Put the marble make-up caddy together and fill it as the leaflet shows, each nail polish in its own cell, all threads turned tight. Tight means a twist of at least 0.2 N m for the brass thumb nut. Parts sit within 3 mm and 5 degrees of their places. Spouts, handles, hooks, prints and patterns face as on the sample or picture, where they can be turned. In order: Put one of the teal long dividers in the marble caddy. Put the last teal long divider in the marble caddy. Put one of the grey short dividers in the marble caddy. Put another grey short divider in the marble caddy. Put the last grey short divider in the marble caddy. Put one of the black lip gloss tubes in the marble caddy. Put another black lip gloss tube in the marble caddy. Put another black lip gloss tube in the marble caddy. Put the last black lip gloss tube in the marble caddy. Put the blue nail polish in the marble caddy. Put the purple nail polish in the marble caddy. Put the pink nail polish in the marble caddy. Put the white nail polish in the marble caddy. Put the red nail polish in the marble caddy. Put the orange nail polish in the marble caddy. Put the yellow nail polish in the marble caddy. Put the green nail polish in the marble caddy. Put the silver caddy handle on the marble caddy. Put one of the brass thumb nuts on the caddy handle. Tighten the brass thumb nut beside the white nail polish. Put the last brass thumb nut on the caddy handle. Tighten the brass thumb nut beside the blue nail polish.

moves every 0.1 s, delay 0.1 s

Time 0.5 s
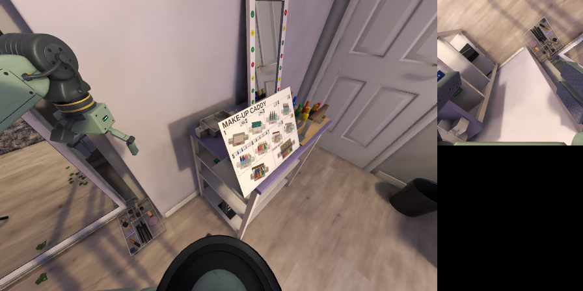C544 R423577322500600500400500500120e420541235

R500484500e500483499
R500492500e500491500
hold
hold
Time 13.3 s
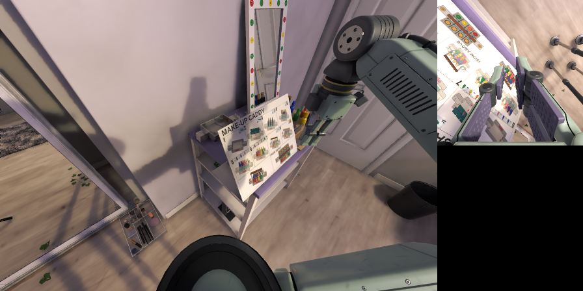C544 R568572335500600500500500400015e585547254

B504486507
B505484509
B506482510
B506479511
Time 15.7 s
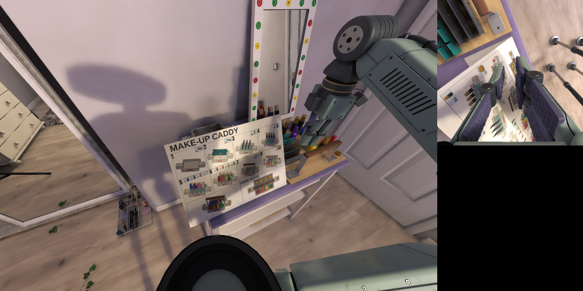C544 R568572335500600500500500400015e584547253

B515452526
B516450527
B515451526
B515451526
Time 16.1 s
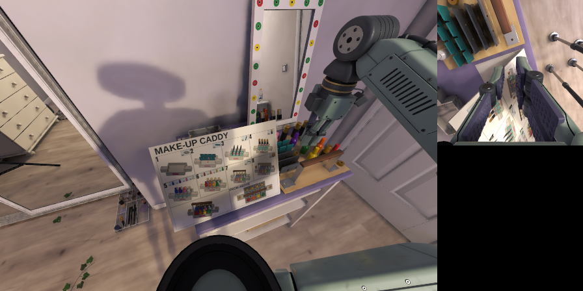C544 R568572335500600500500500400015e584547253

B515452526
B515452526
B515453525
B514454525
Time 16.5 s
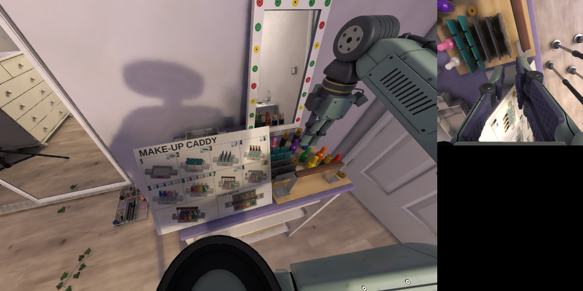C544 R568572335500600500500500400015e584547253

B514454525
B514456524
B514457523
B513459522
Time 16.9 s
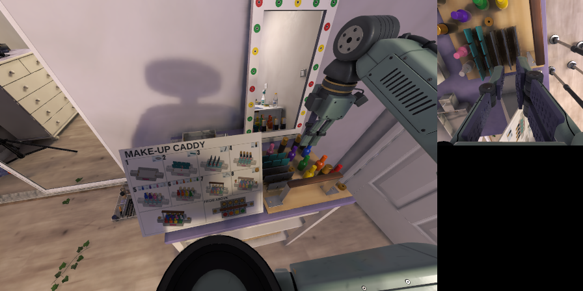C544 R568572335500600500500500400015e584547253

B512460521
B512461521
B511463520
B511465519
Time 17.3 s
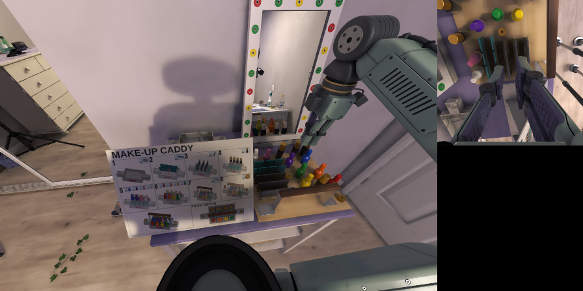C544 R568572335500600500500500400015e584547253

B510466519
B510468517
B509469516
B508472515
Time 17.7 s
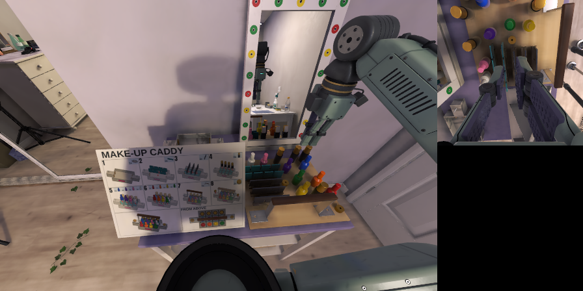C544 R568572335500600500500500400015e584547253

B508474514
B507477513
B507478512
B505481510
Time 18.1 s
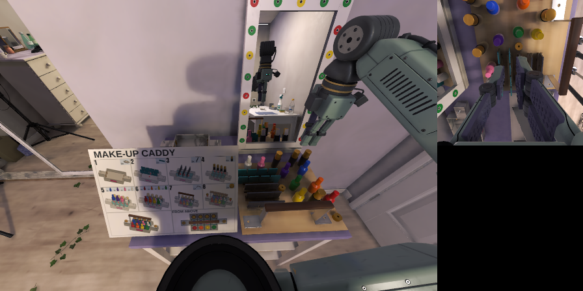C544 R568572335500600500500500400015e585547254

B505483508
B504486507
B504488507
B502492505
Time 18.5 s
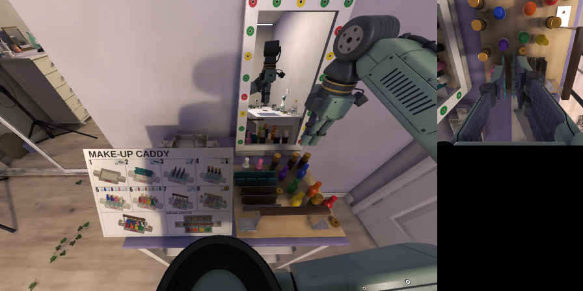C544 R568572335500600500500500400015e585547254

B502494504
B501496502
hold
hold
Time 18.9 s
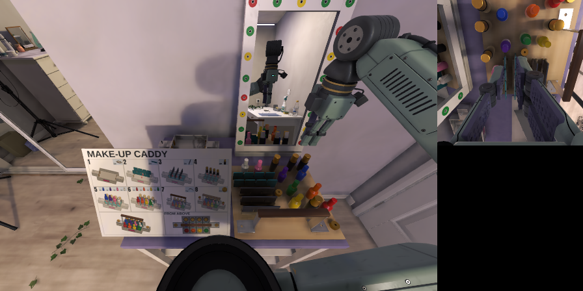C544 R568572335500600500500500400015e586547254

hold
hold
hold
R496504499e499497497
R490508499e498494494
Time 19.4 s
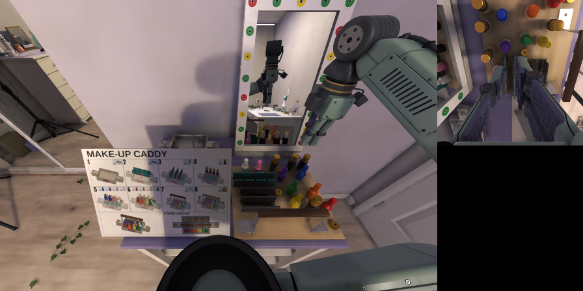C544 R568572335500600500500500400015e586547254

R481517497e498493491
R474524496e500498493
R467530495e502505497
R462533496e503509502
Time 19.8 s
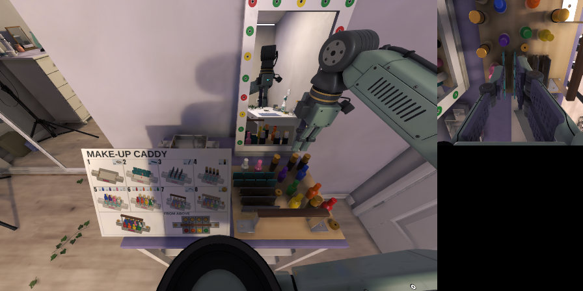C544 R561578334500600500500500400015e585545252

R461536495e503510505
R462537495e503510507
R466542495500499501500e504514508
R472544496e504515508
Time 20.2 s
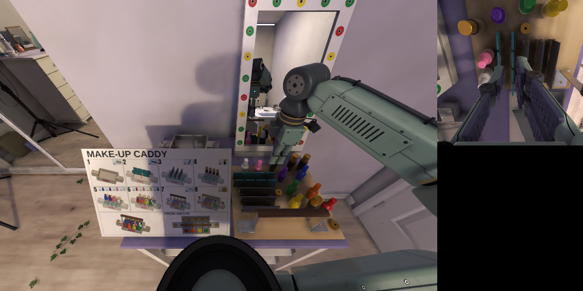C544 R546592332500600500500500400015e586549253

R481543498e504516507
R488540499e504516505
R494530499
R498519499
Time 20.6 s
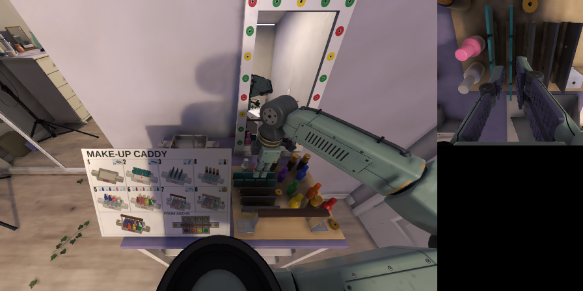C544 R537610331500600500501500400015e588555256

R500509500
hold
hold
hold
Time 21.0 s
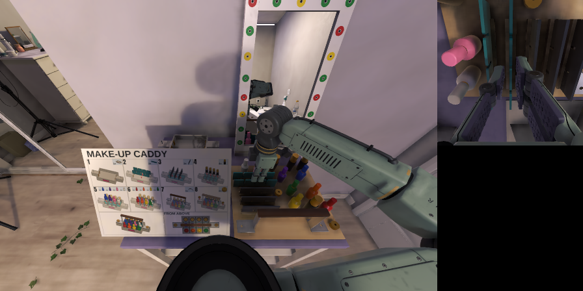C544 R537615331500600500501500400015e589558257

R500503499
R500508499
R499514499
R499517500
R499516500
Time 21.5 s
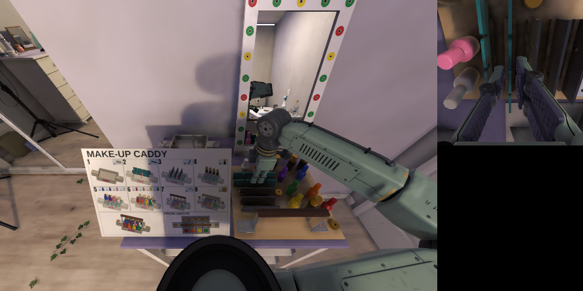C544 R537618330500600500501500400015e589559257

R500511500
R500505500
R500502500
hold
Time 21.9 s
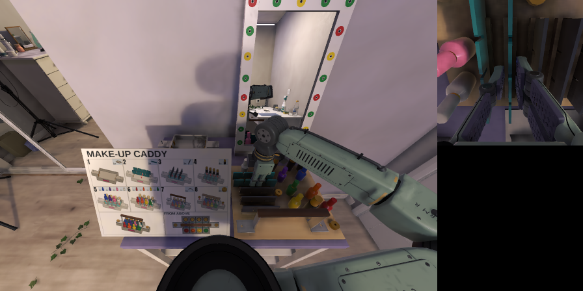C544 R536623330500600500501500400015e589562257

hold
R500500500500500500485
hold
hold
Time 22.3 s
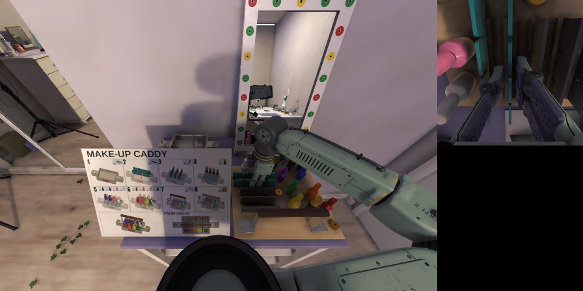C544 R536623330500600500501500400013e589562257

hold
hold
hold
hold
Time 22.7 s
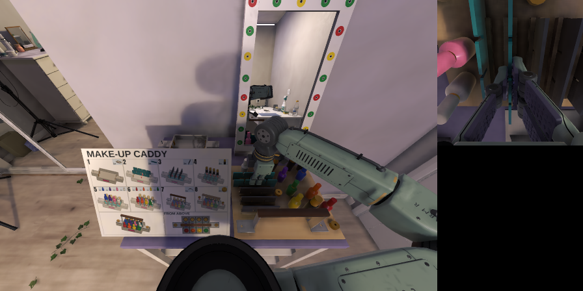C544 R536623330500600500501500400003e589562257

hold
R500499500
R500494500e499494499
R500487500e498490499
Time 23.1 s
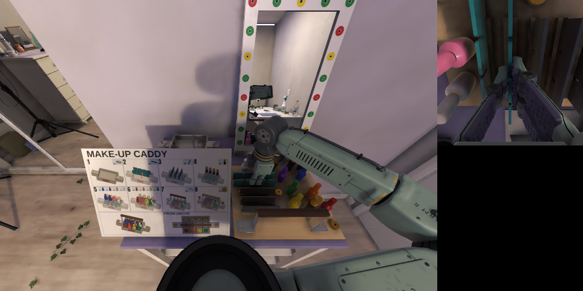C544 R536623330500600500501500400003e589562257

R500479500e498489499
R499473501e497487501
R495463504e495481506
R489456510e492477515
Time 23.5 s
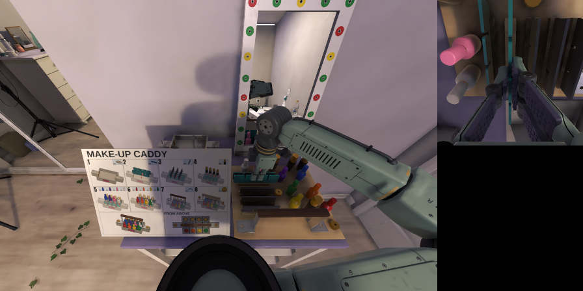C544 R536614330500600500501500400003e589558257

R477459519e488475530
R466470528500500499500e484476543
R459484534e480481552
R457496535500500499500e478488553
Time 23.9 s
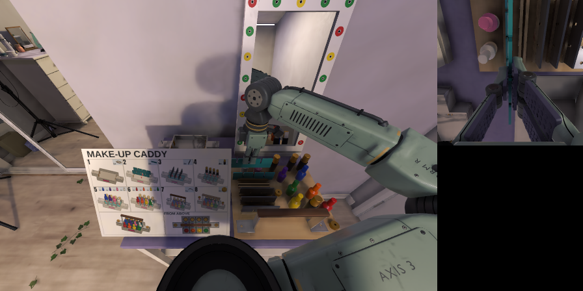C544 R526599339501600500501500400003e584548268

R455502537e475492554
R455504537e474503555
R455505537501501499500e473513556
R455506537e469511552
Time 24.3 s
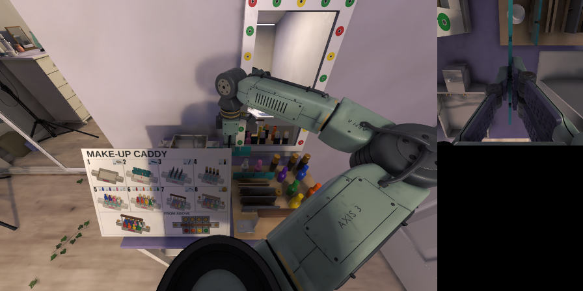C544 R507599354502600499501499400003e574545290

R456506536501500499500e465504545
R455505537e461501542
R455504537501500499500e458500539
R456504537
